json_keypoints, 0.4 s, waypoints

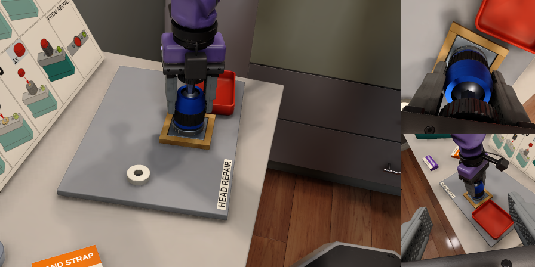R 380 -63 310, 43 76 -50, 87 -48 2, 94. L 510 132 74, 0 0 -100, -96 -29 0, 52. Base. Camera 415 803 570, 8 -77 -64, -99 -16 6
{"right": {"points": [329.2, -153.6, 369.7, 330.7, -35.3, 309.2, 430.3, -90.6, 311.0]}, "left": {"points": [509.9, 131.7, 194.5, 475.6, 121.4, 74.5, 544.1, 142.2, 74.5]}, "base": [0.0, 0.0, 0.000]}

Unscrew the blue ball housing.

{"right": {"points": [329.6, -152.8, 369.8, 331.1, -34.5, 309.2, 430.8, -89.8, 311.0]}, "left": {"points": [509.6, 132.4, 193.7, 469.5, 120.4, 73.7, 549.6, 144.4, 73.7]}, "base": [-0.2, 0.0, 0.000]}
